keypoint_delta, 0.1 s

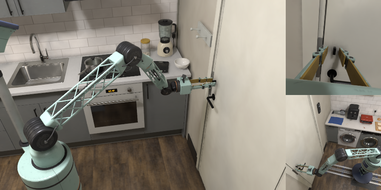R 453 1038 1527, 99 0 14, 14 0 -99, 49. Base. Camera 2192, -3 60 80, 100 4 0

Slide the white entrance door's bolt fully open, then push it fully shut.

R474500497499500505500500491 B500500500
